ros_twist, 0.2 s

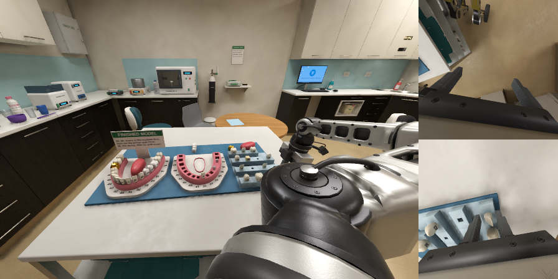R 58 -602 901, 12 7 -99, -62 79 -2, 33. L 377 298 1241, 0 0 -100, 0 100 0, 110. Base. Head -58 28. Camera 88 -77 1287, 47 -75 -47, -85 -53 0

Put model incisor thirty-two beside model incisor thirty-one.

right_twist: {linear: {x: 0.000, y: 0.000, z: 0.000}, angular: {x: 0.00, y: 0.00, z: 0.00}}
right_gripper: {position: 0.033}
left_twist: {linear: {x: 0.000, y: 0.000, z: 0.000}, angular: {x: 0.00, y: 0.00, z: 0.00}}
left_gripper: {position: 0.110}
cmd_vel: {linear: {x: 0.000, y: 0.000}, angular: {z: 0.00}}
head: {pan: 0.00, tilt: 0.00}
